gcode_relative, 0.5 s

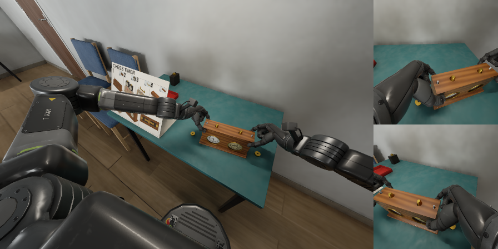R 481 -95 897, -1 61 -79, 100 0 0, 41, tips 15 9 125, 15 85 126, 6 44 74, -10 40 66, -21 40 60. L 479 106 898, 0 -62 -79, -100 -1 1, 38, tips 15 -10 124, 15 -83 125, 6 -43 74, -10 -40 66, -22 -39 59. Base. Camera 100 31 1345, 59 27 -76, 39 -92 -3

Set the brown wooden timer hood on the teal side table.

T1 G91 G1 X0.0 Y0.0 Z0.0 A0.0 B0.0 C0.0 S19.7
T1 M100 (thumb) 1.0 9.4 -0.9
T1 M100 (index) 0.9 -10.5 -0.9
T1 M100 (middle) -0.3 0.0 -3.2
T1 M100 (ring) 0.3 -0.1 -3.2
T1 M100 (little) 0.0 -0.2 -3.2
T2 G91 G1 X0.0 Y0.0 Z0.0 A0.0 B0.0 C0.0 S19.2
T2 M100 (thumb) 0.0 -9.0 -0.9
T2 M100 (index) 1.0 9.9 -0.8
T2 M100 (middle) 0.0 0.0 -3.0
T2 M100 (ring) 0.0 0.0 -4.1
T2 M100 (little) 0.8 0.0 -3.1
